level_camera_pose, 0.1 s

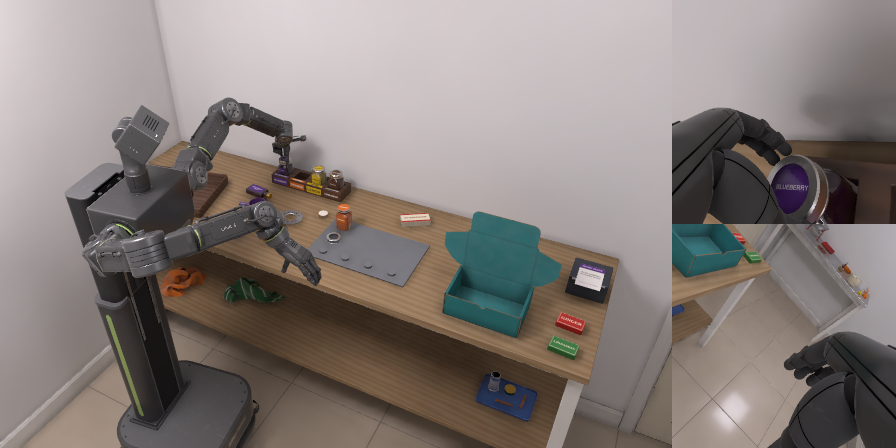R -115 1036 1200, 0 100 0, 94 0 -34, 81, tips 13 -10 103, 18 89 104, 3 90 105, -11 90 102, -24 88 86. L -240 1239 2174, 0 100 0, 28 0 -96, 59, tips 13 -3 104, 20 -75 106, 5 -75 105, -8 -33 56, -18 -33 50. Base. Camera 1348, -1 59 81, 100 2 0
R471759550500600500594500466081t500500500i500500500m500500500r500500500l500500500 L440810794500600500528500404059t500500500i500500500m500500500r500500500l500500500 B500500500

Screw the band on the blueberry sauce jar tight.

L439810793499600500564501423054t499496500i500502500m500503500
